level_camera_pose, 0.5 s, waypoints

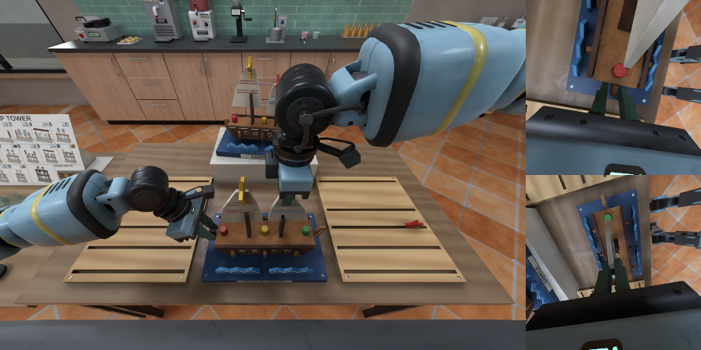R 48 311 224, -1 100 1, 1 1 -100, 8. L -141 470 224, 41 91 0, 0 0 -100, 20. Base. Head 0 47. Camera 545, 0 73 68, 100 0 0
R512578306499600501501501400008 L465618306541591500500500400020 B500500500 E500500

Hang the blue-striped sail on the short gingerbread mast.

R513584306494600500501501400000 L465618306542591499500500400020
